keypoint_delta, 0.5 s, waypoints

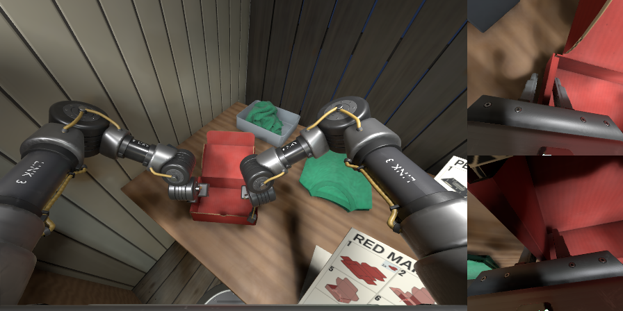R 85 631 366, 3 87 49, -100 1 6, 30. L -144 630 379, 2 87 49, 100 0 -5, 30. Base. Head 0 48. Camera 663, 0 74 67, 100 0 0

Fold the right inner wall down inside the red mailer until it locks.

R500461500539498499459499503 L499470499519499501479499503 B500500500
